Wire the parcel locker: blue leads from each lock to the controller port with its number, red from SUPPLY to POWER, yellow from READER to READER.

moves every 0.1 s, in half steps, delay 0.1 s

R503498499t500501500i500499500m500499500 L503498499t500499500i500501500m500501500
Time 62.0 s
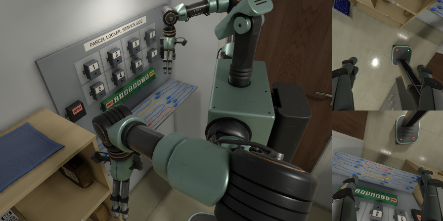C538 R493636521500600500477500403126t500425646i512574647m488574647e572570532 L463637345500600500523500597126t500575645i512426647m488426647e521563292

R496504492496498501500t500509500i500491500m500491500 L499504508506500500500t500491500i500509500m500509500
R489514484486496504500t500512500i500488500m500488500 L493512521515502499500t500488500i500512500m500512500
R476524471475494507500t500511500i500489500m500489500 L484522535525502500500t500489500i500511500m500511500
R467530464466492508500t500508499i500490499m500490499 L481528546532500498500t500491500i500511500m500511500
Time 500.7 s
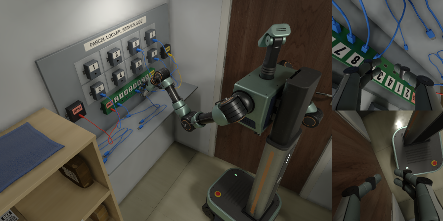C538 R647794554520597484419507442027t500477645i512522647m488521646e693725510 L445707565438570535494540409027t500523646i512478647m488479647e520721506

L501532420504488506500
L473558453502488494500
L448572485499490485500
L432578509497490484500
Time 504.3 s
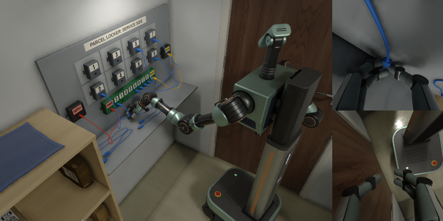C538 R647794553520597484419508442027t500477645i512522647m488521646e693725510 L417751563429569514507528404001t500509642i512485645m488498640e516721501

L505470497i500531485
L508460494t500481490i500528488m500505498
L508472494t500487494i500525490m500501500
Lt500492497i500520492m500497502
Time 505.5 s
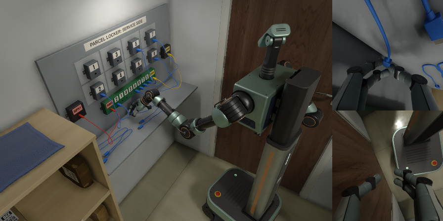C538 R647794553520597484419508442027t500477645i512522647m488521646e693725510 L424740557431570519502528404001t500510644i512485646m488498642e518727494

L566422465503530497500t500479488i500526488m500508496
L571420477504532495500t500476486i500529485m500509494
L571418487506532496500t500474483i500532483m500511493
L565414502508534496500t500473482i500534482m500511493
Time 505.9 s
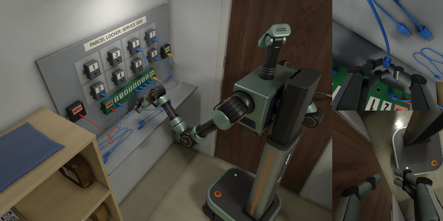C538 R647794553520597484419508442027t500477645i512522647m488521646e693725510 L438725549437570534484530406000t500508643i512484647m488501640e517731482

L553408511509534497500m500511494
L540402519512532495500t500473483i500535481
L530398524515528494500
L522394530515528494500t500477486i500533483m500508496
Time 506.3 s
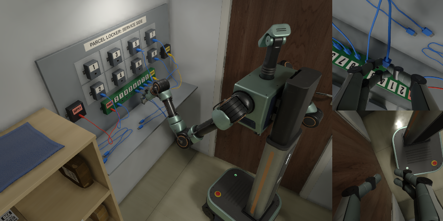C538 R647794553520597484419508442027t500477645i512522647m488521646e693725510 L449707552449569551464537414000t500508643i512484647m488503640e510726479

L514398536513526494500t500481490i500529486m500504498
L498410552510520495500t500487494i500525489m500500501
L486424569507514498500t500491497i500521492m500497502
L487448586t500490496
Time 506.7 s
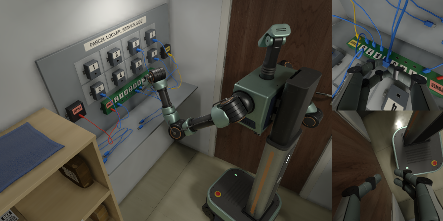C538 R647794553520597484419508442027t500477645i512522647m488521646e693725510 L452687560461566565452546425000t500509643i512484647m488502641e501714486

L496470589500502500500t500487494i500522491m500499500
L505484582t500482491i500523489m500503498
L506490565t500479488i500526487m500506496
L504496546t500477487i500524490m500506497
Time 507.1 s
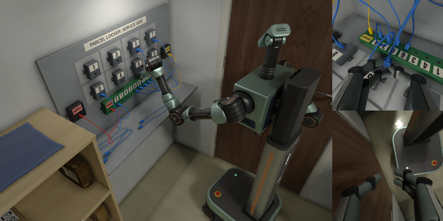C538 R647794554520597484419508442027t500477645i512522647m488521646e693725510 L450680577464565567449546427000t500510644i512485647m488501641e505705504

L502498532t500483492i500520493m500501500
L500498519t500486493i500518493m500498501
L500498513m500499501
Lt500486493i500520492
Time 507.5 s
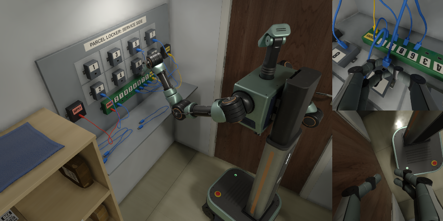C538 R647794553520597484419508442027t500477645i512522647m488521646e693725510 L451679585464565567449546427000t500508644i512483648m488501641e508702510

L502498501
hold
hold
hold
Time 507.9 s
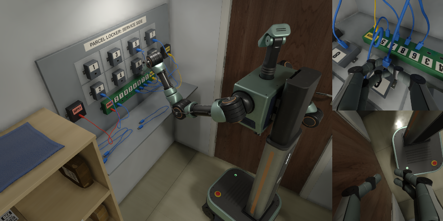C538 R647794553520597484419508442027t500477645i512522647m488521646e693725510 L451679586464565567449546427000t500508644i512483648m488500642e508702511

hold
hold
L494496504497500501500
L486494510496498501500
L483494513496496501500
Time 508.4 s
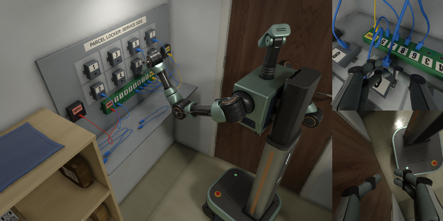C538 R647794553520597484419508442027t500477645i512522647m488521646e693725510 L450679587464565566449546427000t500508644i512483648m488501642e508701511

L484494511496494501500
L489496509
L489494507
L492498506
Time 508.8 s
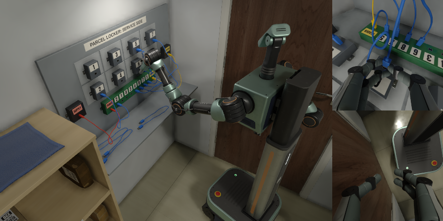C538 R647794554520597484419508442027t500477645i512522647m488521646e693725510 L446678589462567563451544424000t500508644i512483648m488501642e508697514

L492498504
L492500504
L492500506t500483491i500523491m500504498
Lt500480488i500526489m500506497
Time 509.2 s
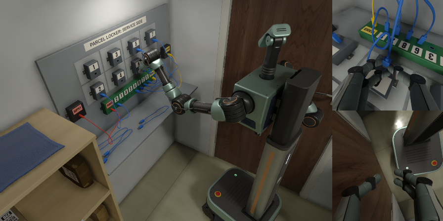C538 R647794553520597484419508442027t500477645i512522647m488521646e693725510 L445678590462567563451544424000t500508644i512483648m488501642e507695514

Lt500476486i500528487m500509495
Lt500474483i500531485m500510494
Lt500471481i500534483m500512493
Lt500470479i500535482m500512492
